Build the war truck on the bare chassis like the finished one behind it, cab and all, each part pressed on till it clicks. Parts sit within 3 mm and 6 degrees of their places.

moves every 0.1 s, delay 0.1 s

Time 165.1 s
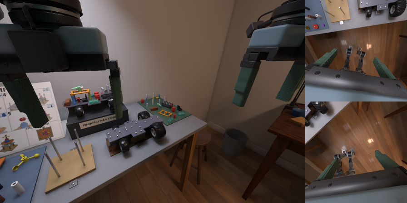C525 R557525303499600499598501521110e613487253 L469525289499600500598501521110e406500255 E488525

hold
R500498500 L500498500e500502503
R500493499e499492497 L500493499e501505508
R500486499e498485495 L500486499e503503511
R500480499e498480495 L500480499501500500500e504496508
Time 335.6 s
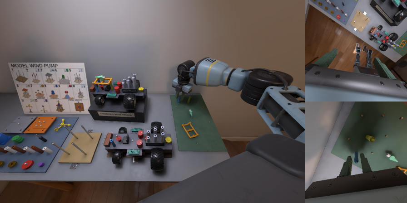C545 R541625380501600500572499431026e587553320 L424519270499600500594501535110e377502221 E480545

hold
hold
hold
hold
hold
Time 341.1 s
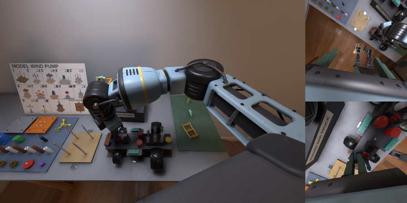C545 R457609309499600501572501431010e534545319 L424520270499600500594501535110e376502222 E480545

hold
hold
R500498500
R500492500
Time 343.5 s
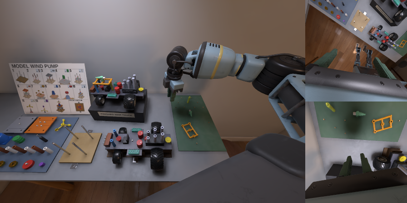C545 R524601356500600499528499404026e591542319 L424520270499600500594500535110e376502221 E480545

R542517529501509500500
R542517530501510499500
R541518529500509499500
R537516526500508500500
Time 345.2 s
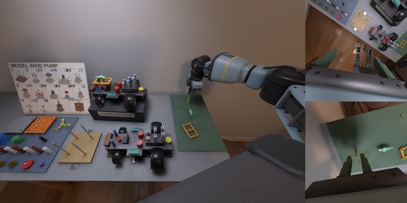C545 R558619380500600499503499400026e598550316 L425519270499600500594501535110e377502221 E480545

R499512500500500500500
R500506500
hold
hold
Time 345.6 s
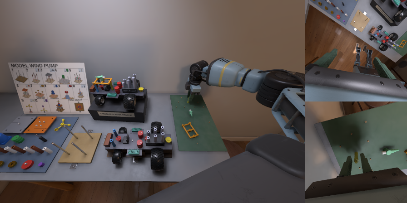C545 R558625380501600499503499400026e597552316 L425519270499600500594501535110e377502221 E480545

R500499500500500500474
hold
hold
hold
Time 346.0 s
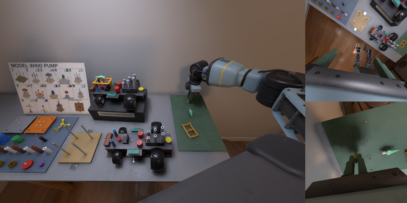C545 R557625380501600499503499400010e597552316 L425519270499600500594501535110e377502221 E480545

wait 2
R500493499
R499485498
R494478494e504487499
R487476488
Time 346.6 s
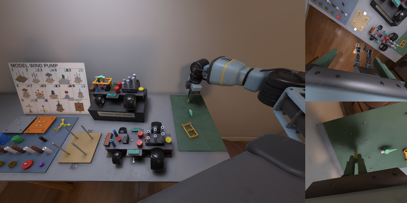C545 R557622380501600500502500400010e598551316 L425519270499600500594501535110e377502221 E480545

R477478480
R470483472
R465484468
R463484467
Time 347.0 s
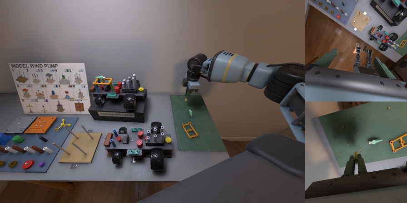C545 R548613371501600500503500400010e600546315 L424520270499600500594501535110e377502221 E480545

R462484466
R462484466e490491505
R463484467e487490506
R463484466e484492507
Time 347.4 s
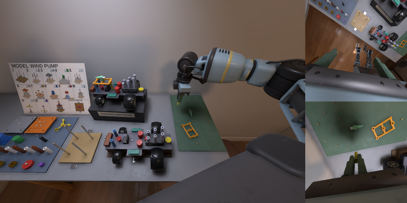C545 R532605356501600500503500400010e598543316 L424519270499600500594501535110e377502221 E480545

R463484466e483493507
R463486466e479494508
R462487466e476493508
R462489466e473493508
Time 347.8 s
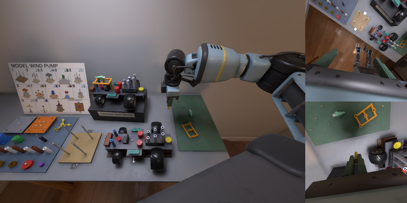C545 R516598341501600500503500400010e590539319 L424519270499600500594501535110e377502221 E480545

R461491466e469495508
R461495465e467495507
R461496465
R461496465
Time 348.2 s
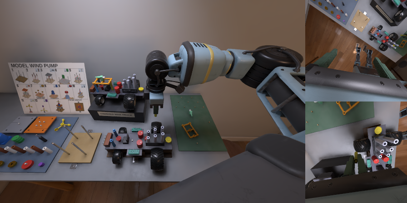C545 R499594326501600500503500400010e577537322 L425519270499600500594501535110e377502221 E480545

R462496465
R464498467
R469502472
R476509479
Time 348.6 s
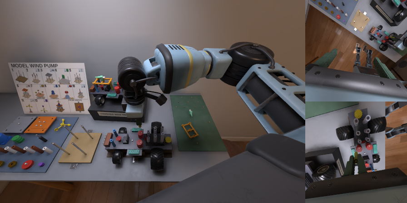C545 R483593310501600500503500400010e559535323 L424519270499600500594501535110e377502221 E480545

R485518487
R493525494e493510500
R498523498
R500516500
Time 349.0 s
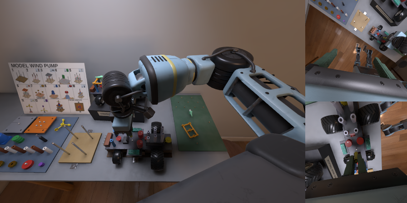C545 R476600303501600500502500400010e551539323 L424519270499600500594501535110e377502221 E480545

R500508500
hold
hold
hold
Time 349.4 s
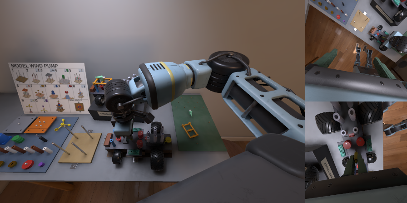C545 R475604303501600500503500400010e550541323 L424519270499600500594501535110e377502221 E480545

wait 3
R501503500
R501506500
R501508500
R501508500
R501509500
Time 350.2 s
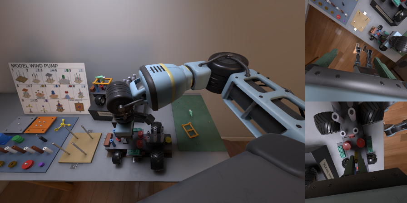C545 R476607303501600500503500400010e550542323 L424519270499600500594501535110e377502221 E480545

R502513501
R503514502
R504515502
R504516502
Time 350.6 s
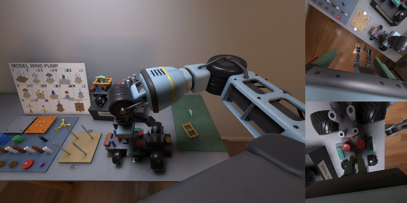C545 R476609304500600500503500400010e551544323 L424519270499600500594501535110e377502222 E480545

hold
hold
hold
R502509501
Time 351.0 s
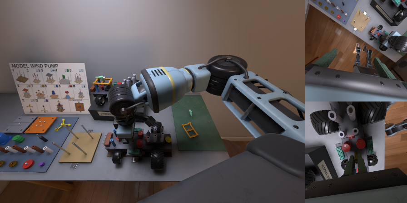C545 R476609304500600500503500400010e551544324 L424519270499600500594501535110e377502222 E480545

R500503501500500498510
R500501500500500499509
hold
hold
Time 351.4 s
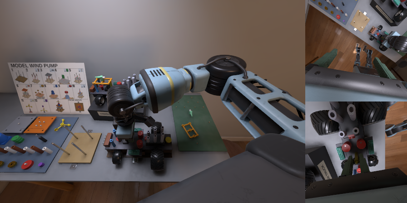C545 R476609303501600500503500400019e550544323 L424519270499600500594501535110e377502221 E480545

R500498500
R500492500
R500484501
R502477501
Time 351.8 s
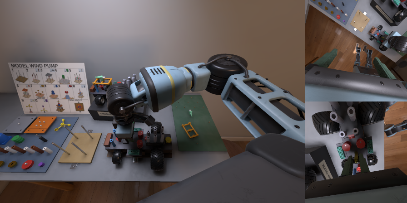C545 R476607303501600500503500400019e551543323 L425519270499600500594501535110e377502221 E480545

R506473501499499500540
R516476504499498500540
R527482508500497500540
R539485511500496500540e540489500
